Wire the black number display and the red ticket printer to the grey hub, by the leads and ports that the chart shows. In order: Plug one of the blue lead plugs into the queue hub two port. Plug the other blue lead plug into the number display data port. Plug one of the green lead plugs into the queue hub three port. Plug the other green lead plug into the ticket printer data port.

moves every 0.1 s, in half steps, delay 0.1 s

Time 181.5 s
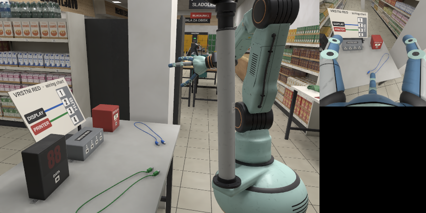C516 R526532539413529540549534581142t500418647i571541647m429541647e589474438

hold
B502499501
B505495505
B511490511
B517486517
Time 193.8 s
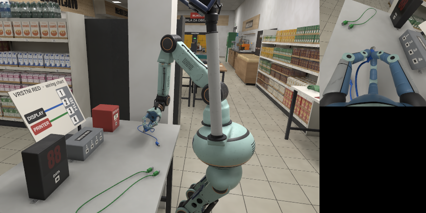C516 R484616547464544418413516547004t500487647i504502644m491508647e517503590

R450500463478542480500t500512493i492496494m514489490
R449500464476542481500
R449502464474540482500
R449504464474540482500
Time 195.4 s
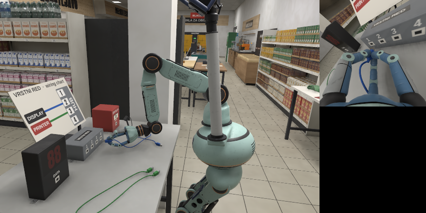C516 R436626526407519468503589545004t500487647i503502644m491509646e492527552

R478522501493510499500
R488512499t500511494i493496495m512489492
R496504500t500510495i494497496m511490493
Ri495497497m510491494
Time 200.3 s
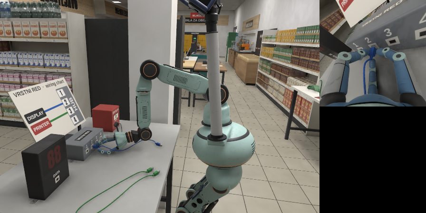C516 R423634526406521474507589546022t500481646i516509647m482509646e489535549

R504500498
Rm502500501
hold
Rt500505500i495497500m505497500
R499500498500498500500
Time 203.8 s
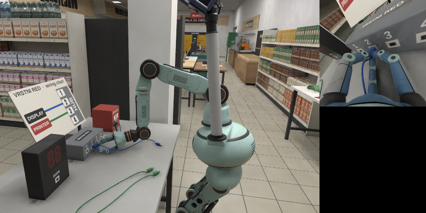C516 R421634527406521472506589546005t500489646i505504645m487506647e489535550

R514492509500498487500t500493500i510505501m498502499
R523490513501496493500t500490500i513507502m494504499
R526486515503494501500t500490501m491504501
R528482519507492505500t500495501m494503501
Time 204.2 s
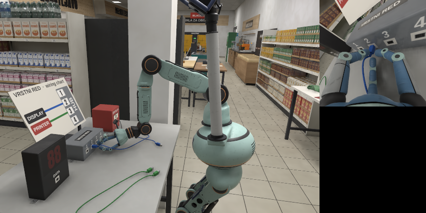C516 R424632528409528470512588546015t500483646i512507645m487508646e491529552

R530476518511486508500t500499500m498501500
R530472513513480511500
R530462513518472513500
R529456512524466510500
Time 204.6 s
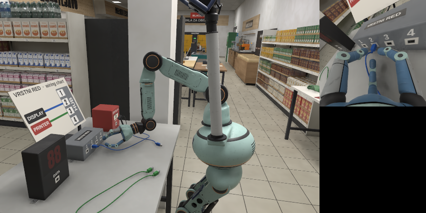C516 R431628531411526463503585553027t500478646i519511647m481511646e493525559

R530454509525462509500
R530456509526460511500
R534462513526458511500
R537468518526458511500
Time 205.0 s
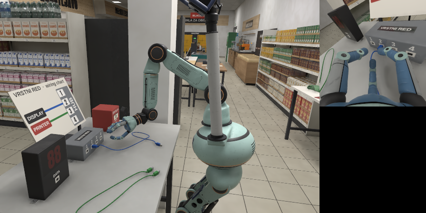C516 R439617533422528444477571567027t500479646i519511647m481511646e499515568

R540476524525456512500
R544484526524456514500
R546490530524456514500
R547494532522456515500
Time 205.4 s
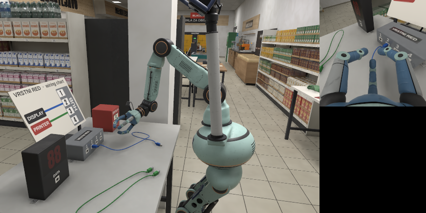C516 R448613538439534428450554568027t500479646i519511647m481511646e507508577

R544496531521456518500
R543496529519456519500
R543498529519456519500
R542502532518454520500
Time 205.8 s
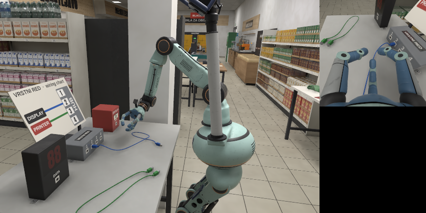C516 R459612544459539418424535555027t500479646i519511647m481511646e511506583

R542502532516454521500
R544504531514454522500
R544504531513452525500
R543506529512452523500
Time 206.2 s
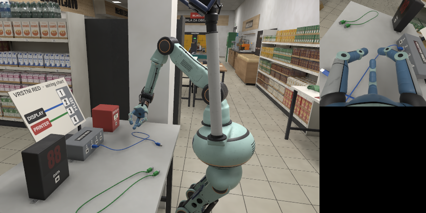C516 R470613551481545413405516528027t500479646i519511647m481511646e513506588

R541508530510454522500
R543508529509454525500
R543508529507452526500
R542510527506452524500
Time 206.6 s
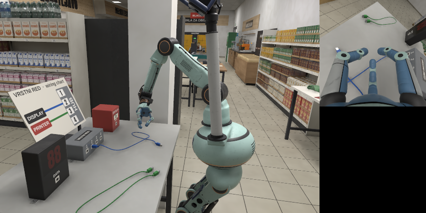C516 R480614558502550413400497495027t500479646i519511647m481511646e513507590

R542514527504452525500
R542516523503452526500
R540522519502450524500
R538530516502450524500
